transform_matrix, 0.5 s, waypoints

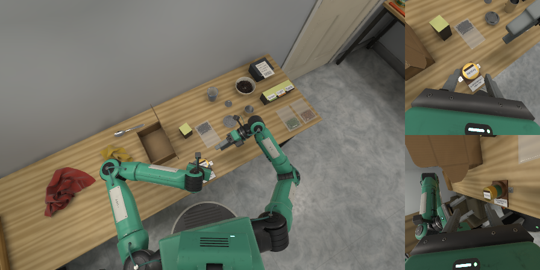R 476 -163 212, -19 85 -49, 10 -48 -87, 60. L 419 -56 180, 46 -27 -85, -50 -87 0, 60. Base. Camera 194 -7 1221, 34 -8 -94, -24 -97 0
right matrix: 0.977 0.100 -0.187 0.476 0.212 -0.481 0.850 -0.163 -0.005 -0.871 -0.492 0.212; gripper: 0.060
left matrix: 0.733 -0.501 0.460 0.419 -0.423 -0.866 -0.267 -0.056 0.532 0.001 -0.847 0.180; gripper: 0.060
base: 0.000 0.000 0.000

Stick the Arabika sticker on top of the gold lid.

right matrix: 0.977 0.100 -0.189 0.476 0.214 -0.480 0.851 -0.165 -0.005 -0.871 -0.490 0.219
left matrix: 0.734 -0.500 0.460 0.404 -0.423 -0.866 -0.265 -0.048 0.531 0.000 -0.847 0.211; gripper: 0.061
